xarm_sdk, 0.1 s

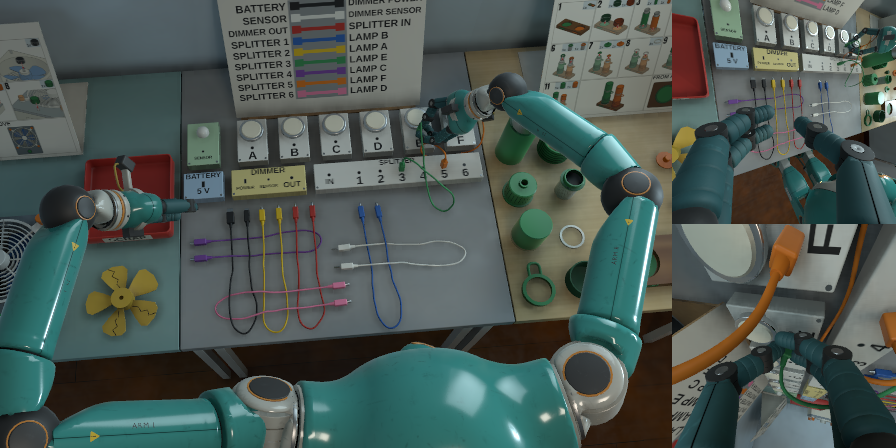R 677 -116 55, 20 53 -82, -97 0 -24, 0, tips 0 -8 144, 12 -1 143, -12 13 147. L 433 363 278, 33 -47 -82, -15 -88 44, 20, tips 0 19 145, 12 -18 147, -12 -19 147. Base. Camera -16 144 1270, 37 -4 -93, -9 -100 0
right.set_servo_cartesian([677.0, -116.2, 55.0, -163.7, 30.7, -81.5])
right.set_gripper_position(0)
right.move_thumb(0.0, -7.5, 143.8)
right.move_index(11.5, -0.9, 143.1)
right.move_middle(-11.5, 12.8, 147.4)
left.set_servo_cartesian([432.7, 363.3, 277.7, 151.5, -21.2, 1.2])
left.set_gripper_position(138)
left.move_thumb(0.0, 19.2, 145.5)
left.move_index(11.5, -18.0, 146.5)
left.move_middle(-11.5, -18.7, 146.8)
base.move(0.0, 0.0, 0.0)

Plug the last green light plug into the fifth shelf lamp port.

right.set_servo_cartesian([675.9, -116.1, 43.8, -164.1, 30.6, -81.6])
right.move_thumb(0.0, 9.9, 134.3)
right.move_index(11.5, -9.4, 138.8)
right.move_middle(-11.5, -8.2, 137.9)
left.set_servo_cartesian([433.5, 363.0, 277.6, 151.5, -21.2, 1.2])
left.set_gripper_position(135)
left.move_thumb(0.0, 19.4, 145.5)
left.move_index(11.5, -17.7, 146.5)
left.move_middle(-11.5, -19.1, 146.8)
base.move(0.0, 0.1, 0.0)
